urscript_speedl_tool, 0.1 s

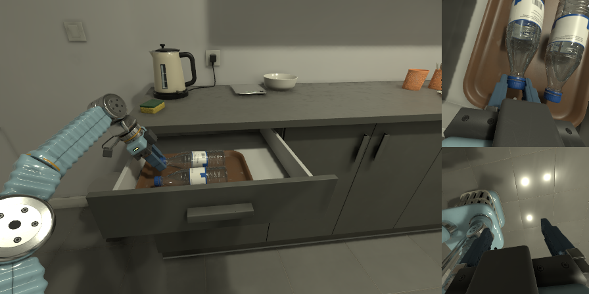R 401 221 214, 0 100 0, 99 0 11, 94. L -196 369 554, 46 87 17, 22 8 -97, 31. Camera 421, 0 49 87, 100 0 0

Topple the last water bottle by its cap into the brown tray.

speedl(in_tool([0.000, 0.000, 0.000, 0.00, 0.00, 0.00]), a=5) # right
rq_move(0) # right
speedl(in_tool([-0.024, 0.002, 0.031, 0.07, -0.14, 0.03]), a=5) # left
rq_move(189) # left
